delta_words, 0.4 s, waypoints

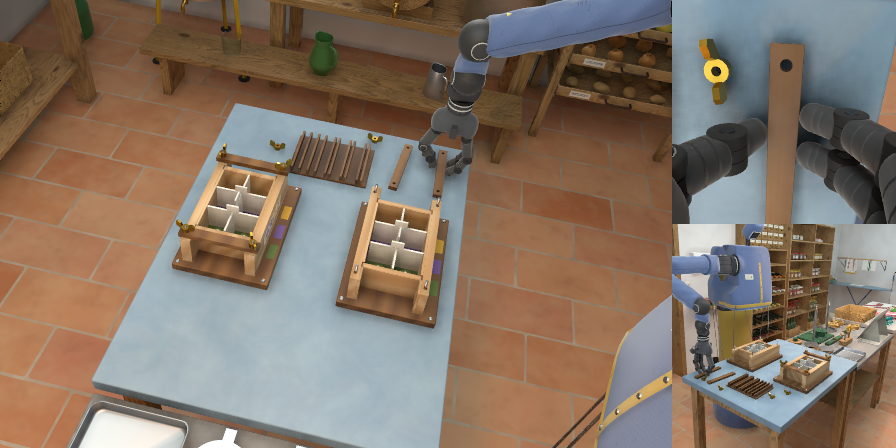R 373 1105 1199, -1 100 0, 98 0 -21, 21, tips 0 -24 177, 15 20 178, -15 21 178. Base. Camera 1108, 7 75 66, 100 -9 0

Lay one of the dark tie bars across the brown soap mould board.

R up 5 near 1 tipaway 0 close 19t500514495i500490497m500489497 B500500500
